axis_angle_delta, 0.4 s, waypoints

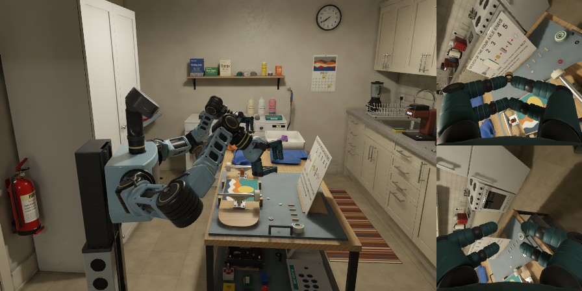R 541 -234 390, 79 0 -61, -57 -36 -74, 30, tips 19 -23 109, 19 23 109, -19 23 109, -19 -23 109. L 542 227 392, 79 0 -61, -52 -54 -66, 3, tips 19 9 109, 19 -10 109, -19 -6 107, -19 5 107. Base. Camera 254 -1215 738, 9 96 -26, 100 -9 -1

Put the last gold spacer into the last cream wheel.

right position: 0.0 1.0 0.2; rotation: -1.00 -0.03 -0.02 0.5; gripper: 3.0; thumb: 0.0 0.0 0.0; index: 0.0 0.0 0.0; middle: 0.0 0.0 0.1; ring: 0.0 0.0 0.0
left position: 0.0 1.0 -0.2; rotation: -1.00 0.07 -0.02 0.5; gripper: 0.0; thumb: 0.0 -0.6 -0.4; index: 0.0 0.8 -0.6; middle: 0.0 0.5 -0.4; ring: 0.0 -0.5 -0.3
base: -0.7 -4.0 2.4
